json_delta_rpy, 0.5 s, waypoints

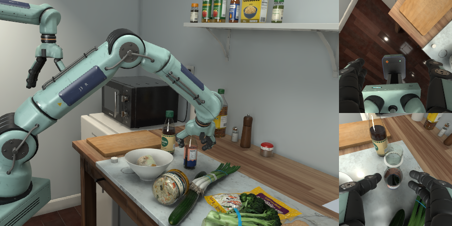R 550 -681 114, 63 23 -74, 34 -94 0, 71, tips 0 -48 177, 15 45 178, -15 46 178. L 529 -60 313, 0 0 -100, 0 -100 0, 152, tips 0 92 177, 15 -91 178, -15 -91 178. Camera -730 -817 554, 95 18 -24, 20 -98 5

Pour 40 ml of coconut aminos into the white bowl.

{"right": {"position": {"x": -0.3, "y": -0.7, "z": -27.6}, "rotation": {"roll": 1.6, "pitch": -5.2, "yaw": 0.0}, "thumb": {"thumb_x": 0.0, "thumb_y": -0.4, "thumb_z": 0.0}, "index": {"index_x": 0.0, "index_y": -0.3, "index_z": 0.1}, "middle": {"middle_x": 0.0, "middle_y": -0.4, "middle_z": 0.0}}, "left": {"position": {"x": 0.1, "y": -0.3, "z": -0.1}}}
